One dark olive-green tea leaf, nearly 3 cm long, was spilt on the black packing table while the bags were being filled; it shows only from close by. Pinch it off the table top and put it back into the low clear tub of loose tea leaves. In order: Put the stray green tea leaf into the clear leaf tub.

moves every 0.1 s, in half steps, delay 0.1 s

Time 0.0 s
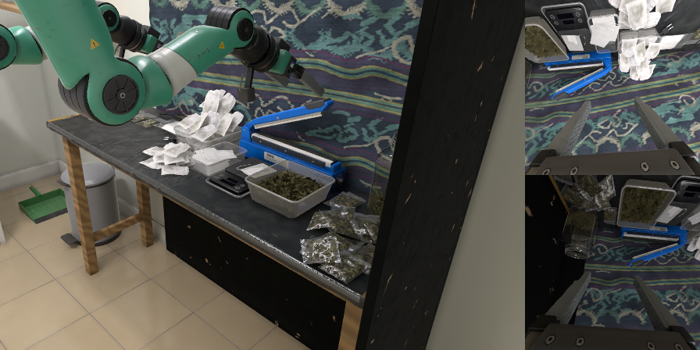C528 R528566466556554563425500566080e454547383 L454573532556554563425500566080e379547448

hold
B500501498
B500502492
B501504484
B501506475
B502509467
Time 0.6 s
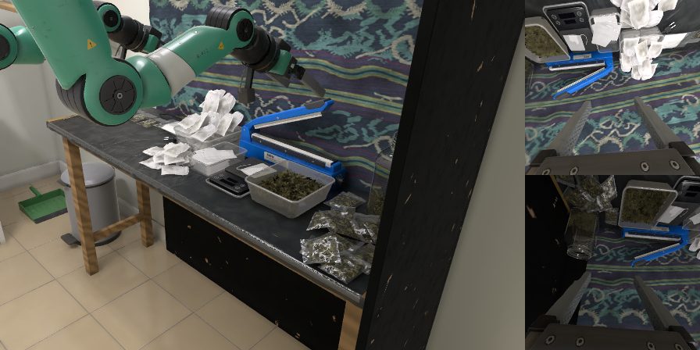C528 R530566463558554561427500569080e453547382 L457573531558554561427500569080e380547450

B502511458
B502512451
B502514444
B503516438
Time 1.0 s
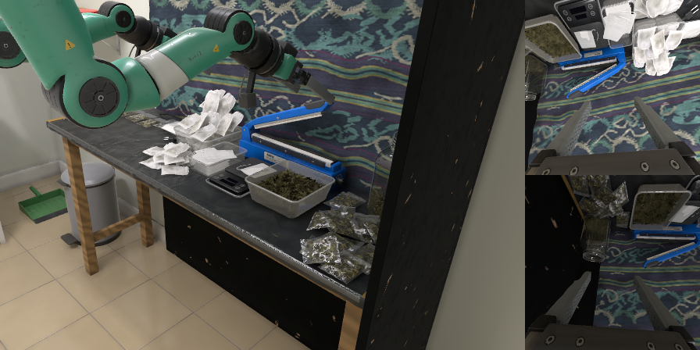C528 R533566453564554555435500576080e449547380 L468573528564554555435500576080e383547455

B504518432
B504518427
B504519422
B504520418
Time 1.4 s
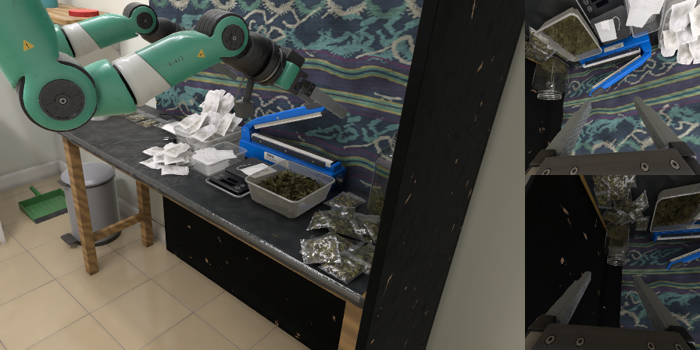C528 R538566429574554540452500588080e438547376 L490573517574554540452500588080e393547465

B505522415
B505522414
B505522412
B505522412
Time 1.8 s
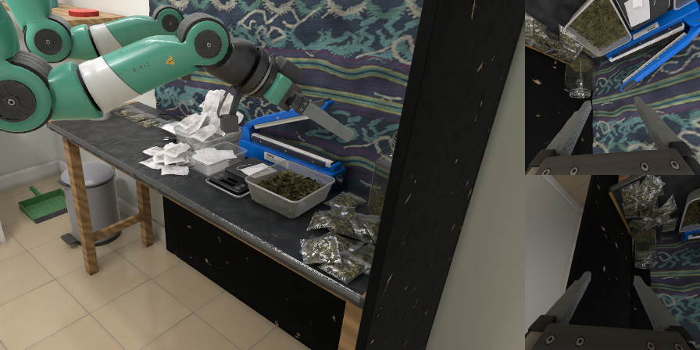C528 R537566406581554524472500596080e430547375 L509573502581554524472500596080e401547471

B505522412
B505522414
B504521415
B504521418
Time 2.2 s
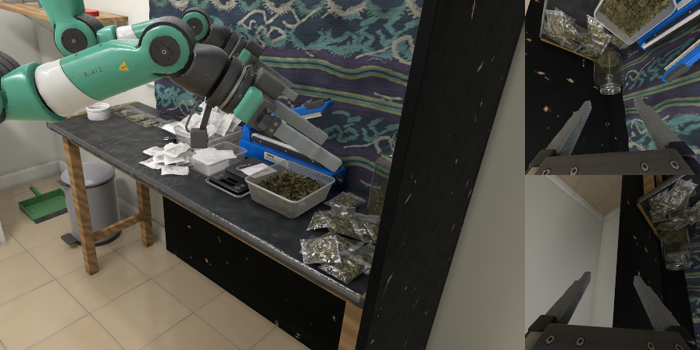C528 R530566380584554503497500600080e418547376 L527573479584554503497500600080e414547476

B504520422
B504519427
B504517432
B503516437
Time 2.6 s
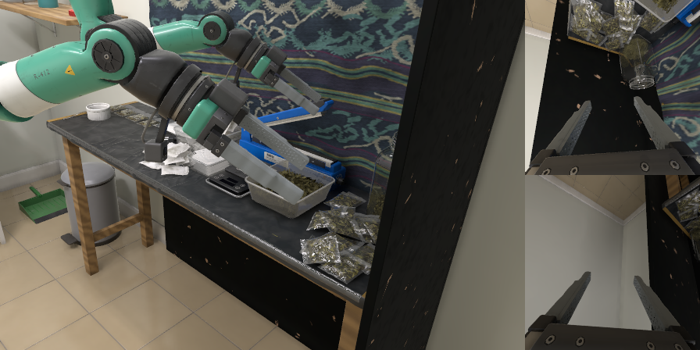C528 R516566356582554482522500598080e407547381 L538573453582554482522500598080e429547478

B503514444
B502512451
B502510459
B501509466
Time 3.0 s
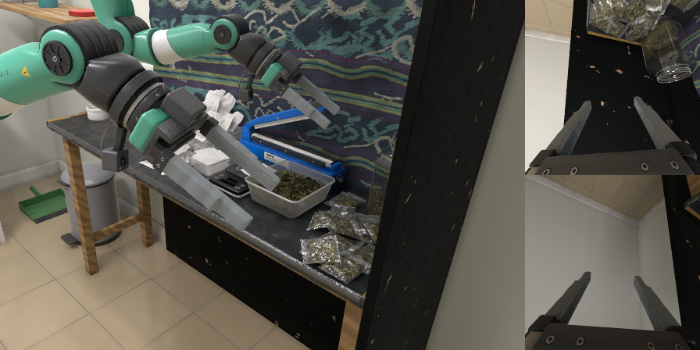C528 R506566344579554470535500594080e402547384 L541573438579554471535500594080e436547477

B501507474
B501504483
B501502492
hold
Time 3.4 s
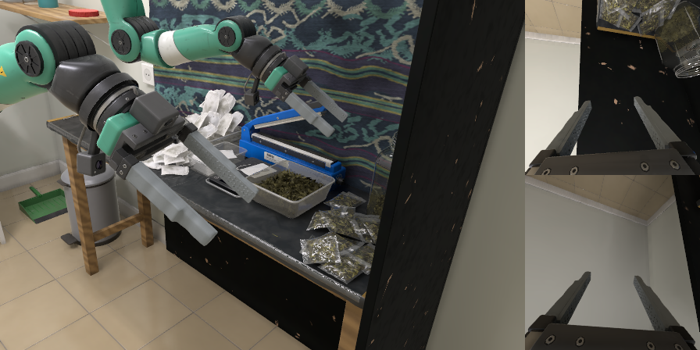C528 R500566339576554464543500591080e399547386 L542573429576554464543500591080e440547477

hold
hold
L499520509505502503460
L497544518509504509460
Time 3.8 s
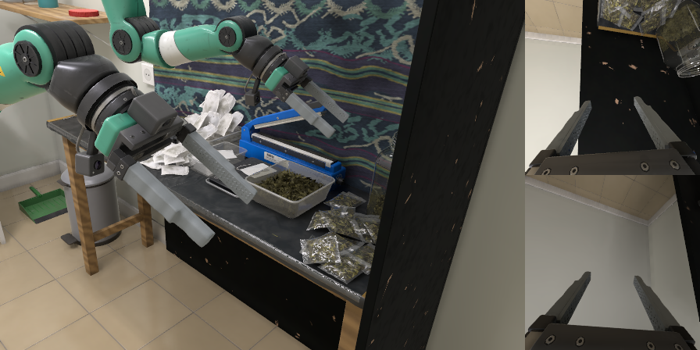C528 R500566338576554464543500590080e399547386 L542573428576554464543500590080e441547477

L493576531515508513460
L487596540519510518460
L480610547520512521462
L474612548520512524500
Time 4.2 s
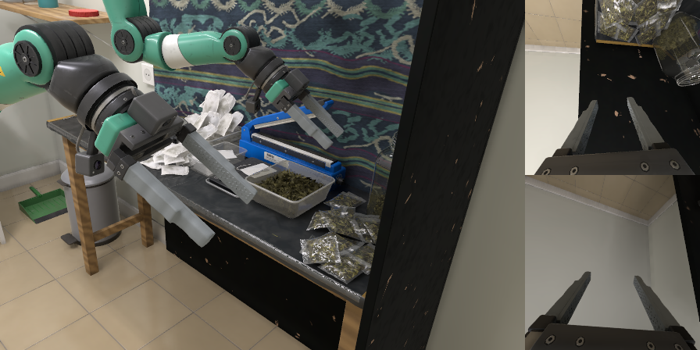C528 R500566338576554464543500590080e399547386 L541583433571561465546496589048e441547478

L467612550518512523500
L463610552517512524500
L456608552516514523500
L452604552514514525500
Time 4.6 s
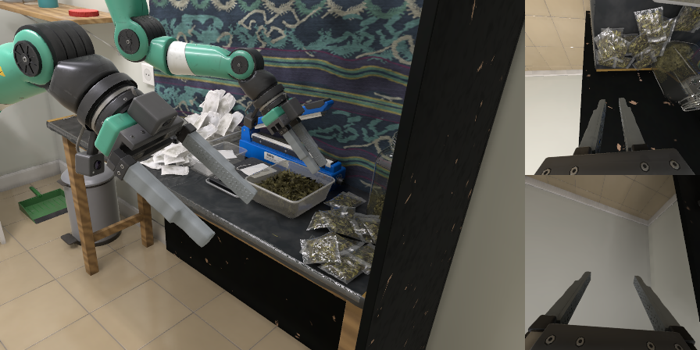C528 R500566338576554464543500590080e399547386 L537602441560573468553493584024e442547479

L444600549512514525500
L440596548510514524500
L439588542507512522500
L442576538505510521500
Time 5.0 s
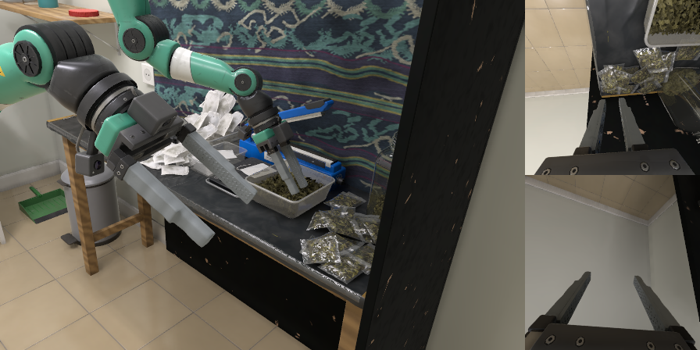C528 R500566338576554464543500590080e399547386 L528619449547583469561495579024e444547481

L452558530503508517500
L463542521502506511500
L478524514503504507500
hold
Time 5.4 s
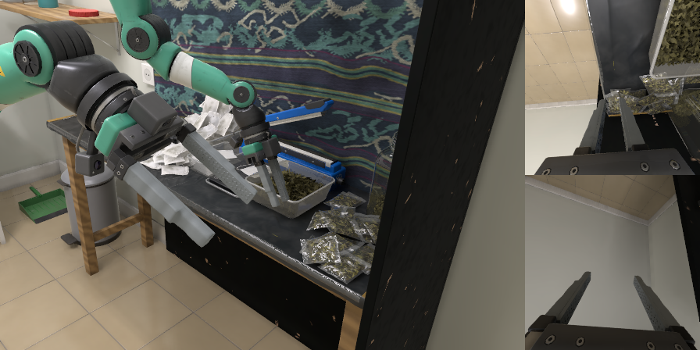C528 R500566338576554464543500590080e399547386 L520630455537588469565499576024e444547483

hold
hold
hold
R500504500 L501504498
R500518500e500518500 L501518498e502516501
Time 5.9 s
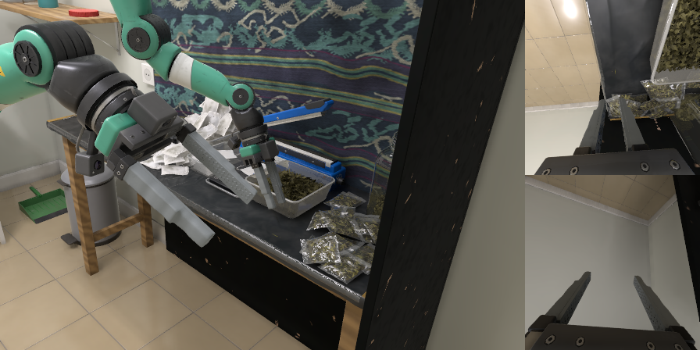C528 R500566338576554464543500590080e399547386 L518632456535588469566500575024e444547483

R500536500e500536500 L500536500e502534501
R500554500e500550500 L500554500e504550501
R500562500e497556500 L500562500e507552500
R500562500e499554502 L500562500e507552500
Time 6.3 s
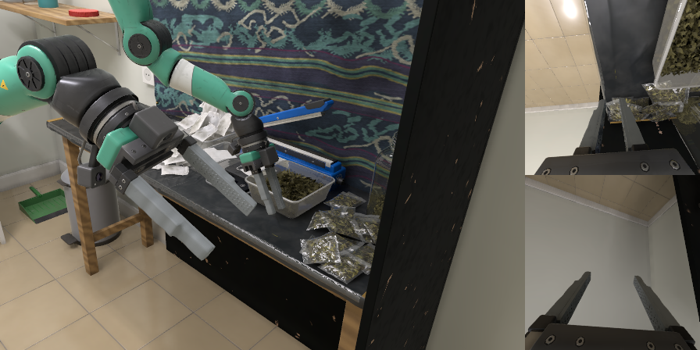C528 R500571338576554464543500590080e399551386 L518637456535588469566500575024e445551483

R500554500e500554500 L500554500e500552500
R500538500e503548500 L500538500e492552501
L500518500
hold
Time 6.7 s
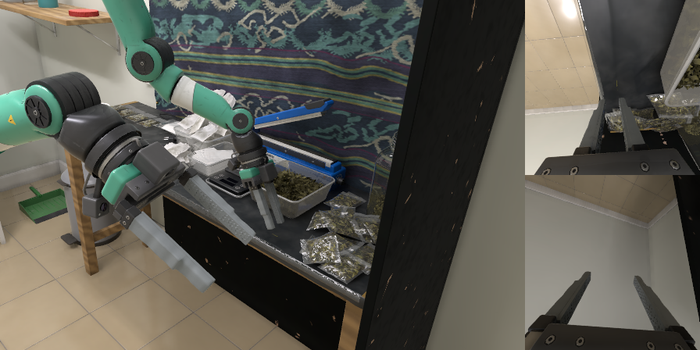C528 R500581338576554464543500590080e399562386 L519646456536588469566500575024e445561483

hold
R500500500
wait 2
L502502501
L503506502
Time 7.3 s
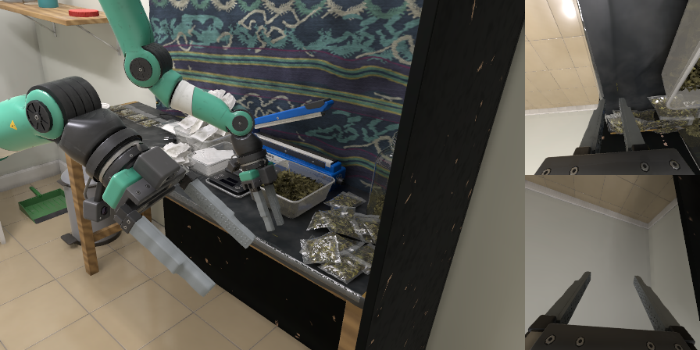C528 R500581338576554464543500590080e399562386 L519646456535588469566500575024e445562483

L504510505
L504514505499498502500
L503514507
L503514507
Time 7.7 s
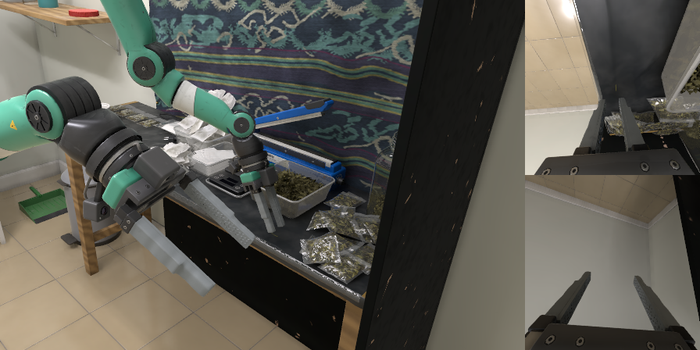C528 R500581338576554464543500590080e399562386 L519648456535588469566500575024e446561483

L503514507
L504514505498498499500
L505514506
L504512505
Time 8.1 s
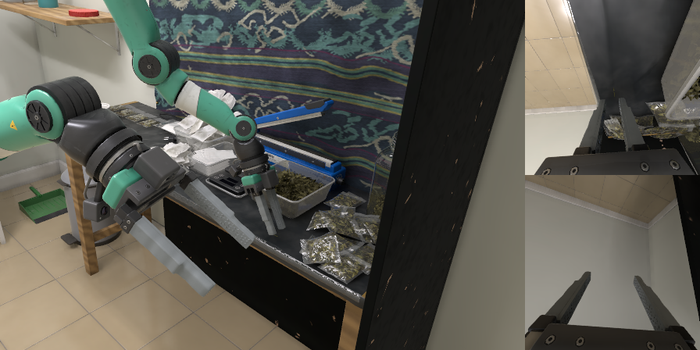C528 R500581338576554464543500590080e399562386 L520650457535588469565501576024e449560483

L504510505
L502510504
L500510503
hold
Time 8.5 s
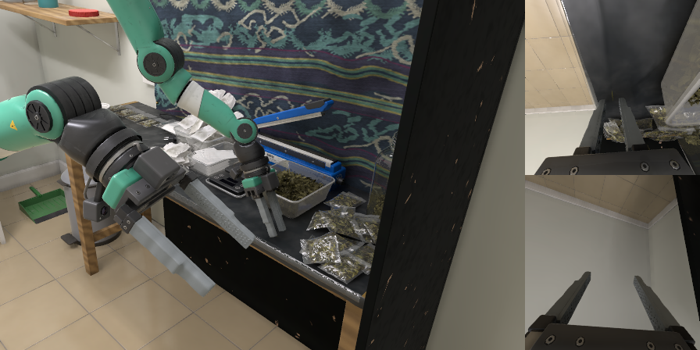C528 R500581338576554464543500590080e399562386 L520652458536588469565501576024e452559483

L500506500
L498506499
L498508499
L500506500
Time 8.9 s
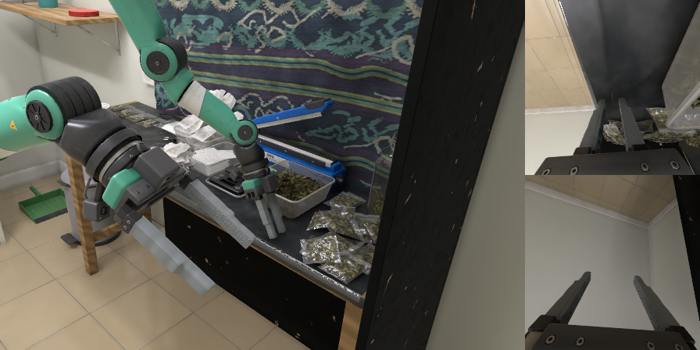C528 R500581338576554464543500590080e399562386 L520654458536588469565501576024e454558483

L500506500
L500506500
L500500500
hold
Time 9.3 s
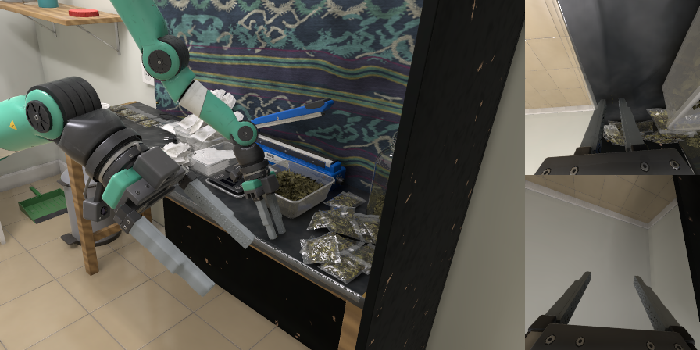C528 R500581338576554464543500590080e399562386 L520654458536588469565501576023e454557483

hold
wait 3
L500500500500500500476
hold
hold
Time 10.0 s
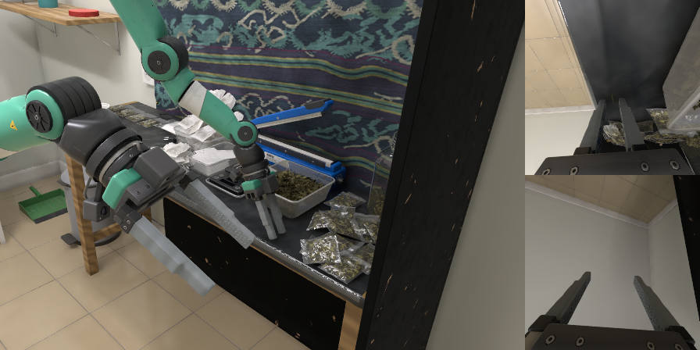C528 R500581338576554464543500590080e399562386 L520654458536588469565501576024e454558483

hold
hold
hold
L500496500
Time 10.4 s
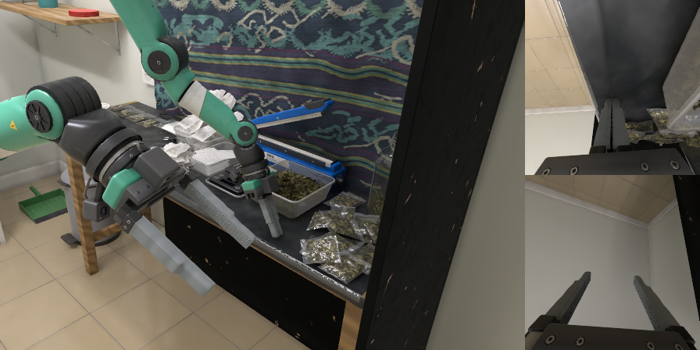C528 R500581338576554464543500590080e399562386 L520654458536588469565501576001e454558483

L502488501
L500474500
L500458500
L500456500
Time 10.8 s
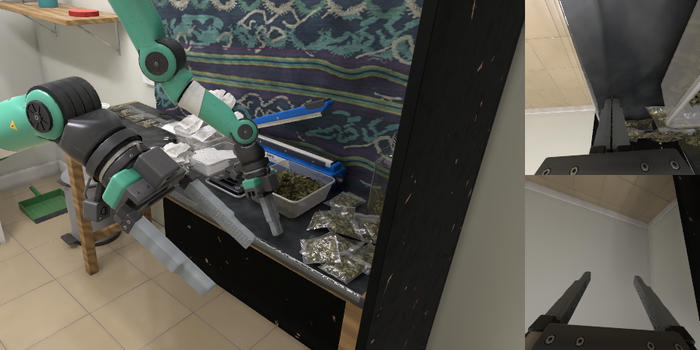C528 R500581338576554464543500590080e399562386 L520652458536588469565501576000e452559483

L500470500
L500486500
hold
hold
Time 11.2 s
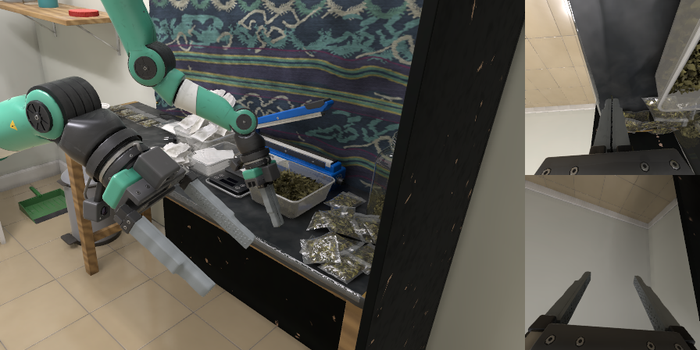C528 R500581338576554464543500590080e399562386 L520646458536588469565501576000e446561484

hold
L503482507501490498500
L505462518500478497500
L508444535497466493500
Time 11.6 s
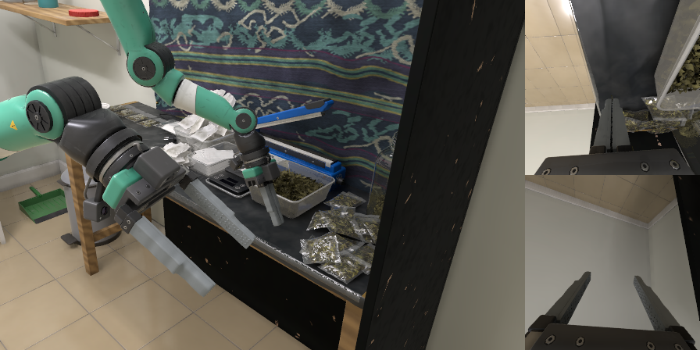C528 R500581338576554464543500590080e399562386 L521645459537588470563500578000e446561484

L512438552495458489500
L519442574494454488500
L524456592495454489500
L529482605500456497500
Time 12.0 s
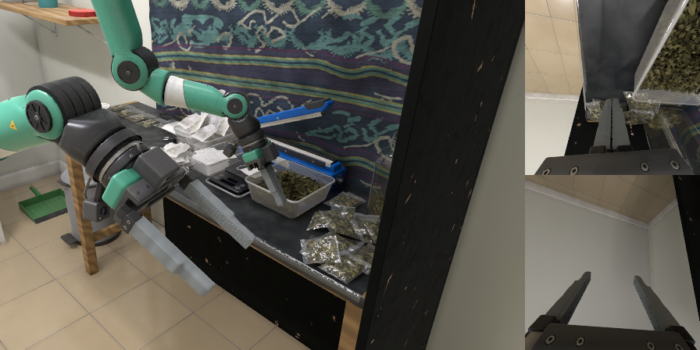C528 R500581338576554464543500590080e399562386 L523635468548585478543500590000e436564485

L530508611502460504500
L526532599503468510500
L520546580503476510500
L512548552503486507500
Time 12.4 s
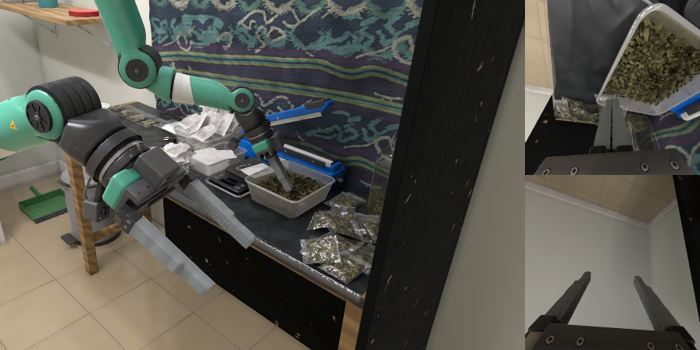C528 R500581338576554464543500590080e399562386 L528637485550586488522500598000e439563488

L507542529502492504500
L502526514
hold
hold
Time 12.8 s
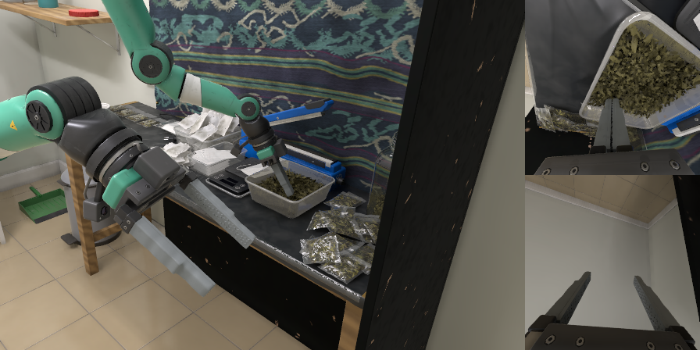C528 R500581338576554464543500590080e399562386 L529643490548587492517500598000e445561490

hold
hold
hold
L500500500500500500526
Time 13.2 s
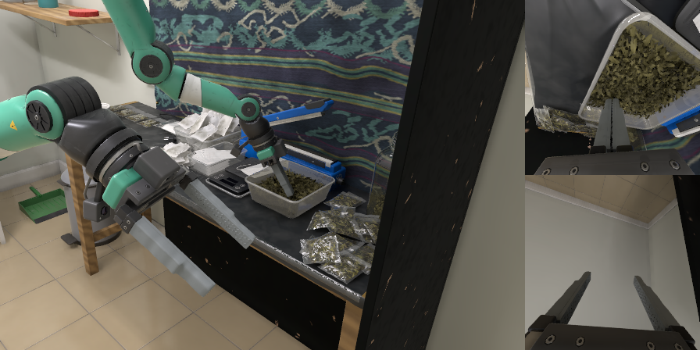C528 R500581338576554464543500590080e399562386 L529643490548587492517500598000e446561490

hold
hold
hold
L500498500
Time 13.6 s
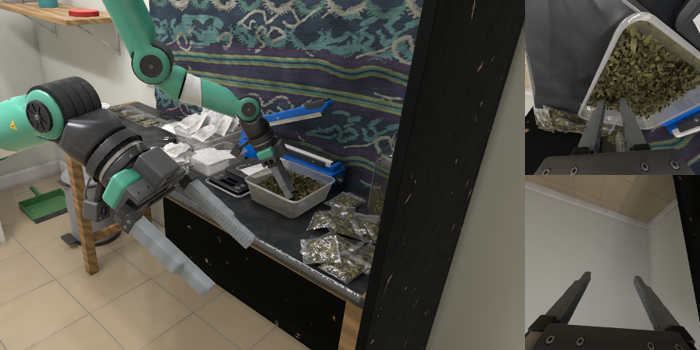C528 R500581338576554464543500590080e399562386 L529643490548587492517500598027e446561490

L498478499498500499500
L497452500498500496524
L493420500497500483500
L489400502495500472500
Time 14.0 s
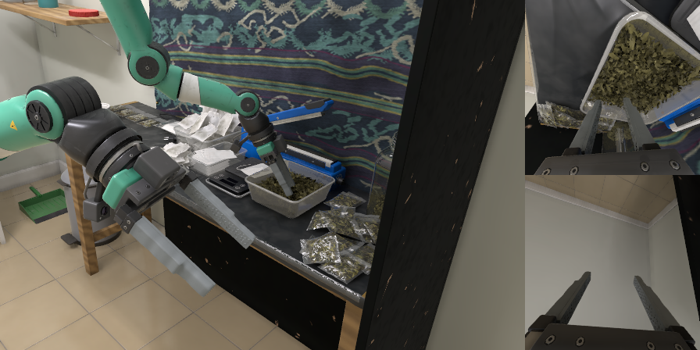C528 R500581338576554464543500590080e399562386 L529637490550586491517500598051e441563489

L484398501494500467500
L486410502495500469500
L492440501498500479500
hold
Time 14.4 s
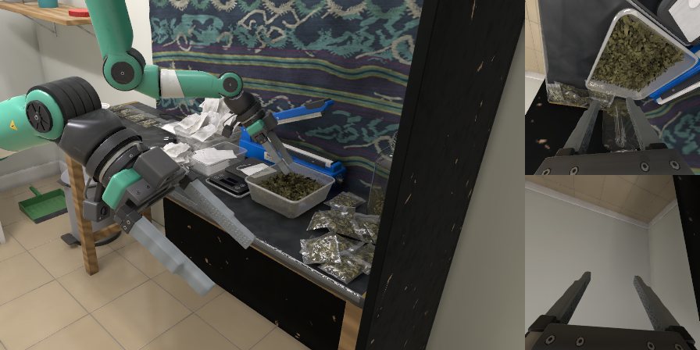C528 R500581338576554464543500590080e399562386 L527623491563577489517500599051e430565489

hold
hold
hold
hold
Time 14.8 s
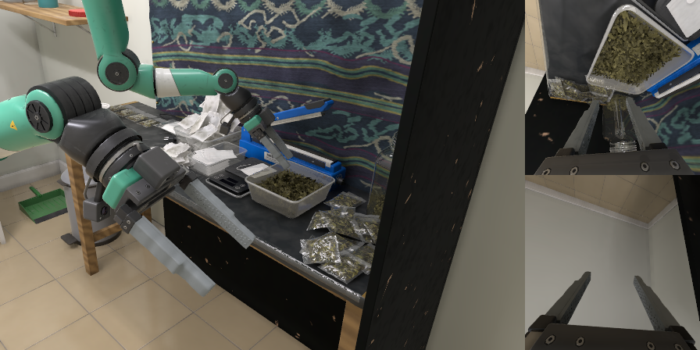C528 R500581338576554464543500590080e399562386 L526620491565575489517500599051e427566488

hold
hold
hold
hold
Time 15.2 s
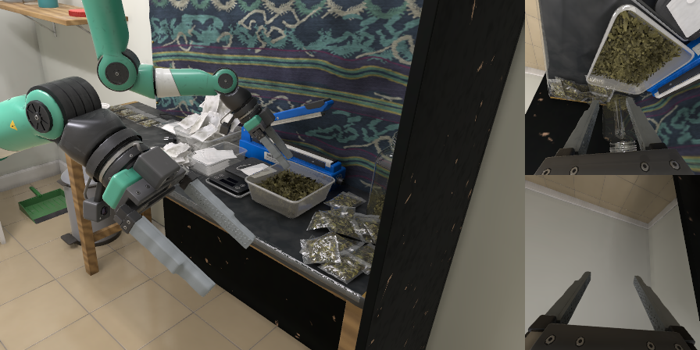C528 R500581338576554464543500590080e399562386 L526620491565575489517500599051e427566488

hold
hold
hold
hold
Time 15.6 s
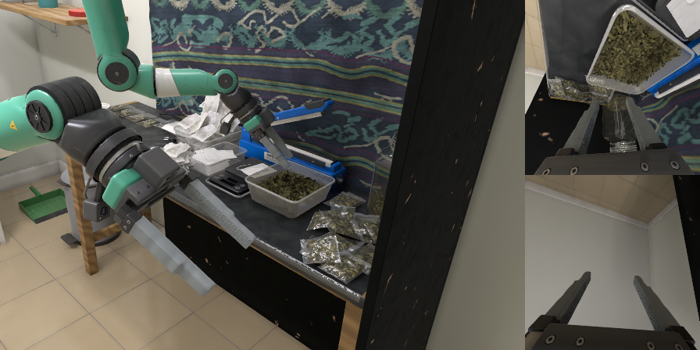C528 R500581338576554464543500590080e399562386 L526620491565575489517500599051e427566488

hold
hold
hold
hold
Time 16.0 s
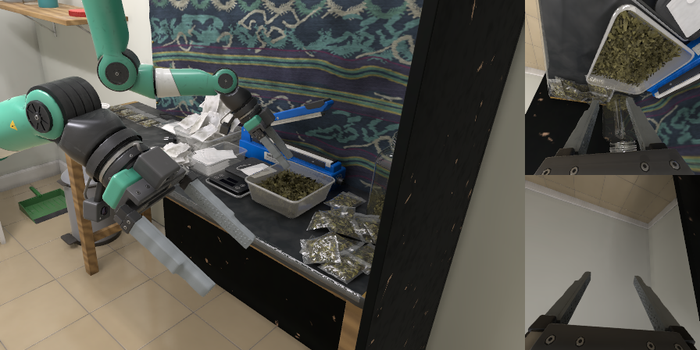C528 R500581338576554464543500590080e399562386 L526620491565575489517500599051e427566488

hold
hold
hold
hold
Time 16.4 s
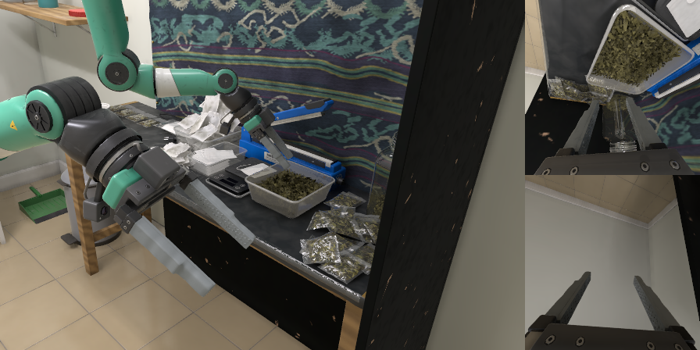C528 R500581338576554464543500590080e399562386 L526620491565575489517500599051e427566488

done
